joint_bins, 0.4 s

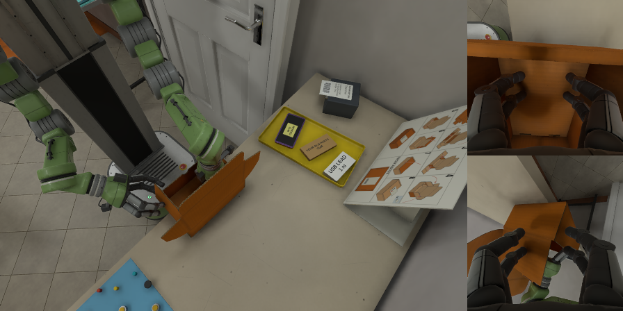R joints 11 -26 38 104 70 -95 -135, 511 -118 881, 60 54 -58, -79 49 -36, 64, tips 18 -40 147, 18 40 147, -18 40 147, -18 -41 146. L joints -16 21 39 45 50 -132 -116, 584 42 818, 0 -2 -100, 100 -1 0, 65, tips 18 41 147, 18 -40 146, -18 -40 147, -18 40 147. Torso joints 649. Base. Camera 872 -138 1578, -36 34 -87, 74 68 -4

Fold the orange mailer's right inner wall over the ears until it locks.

101 128 132 129 89 129 154 130 128 128 128 128 128 128 128 128 128 128 129 128 128 128 128 128 128 128 128 99 128 127 128 128 128 128 128 128 128 128 128 128 128 128 128 128
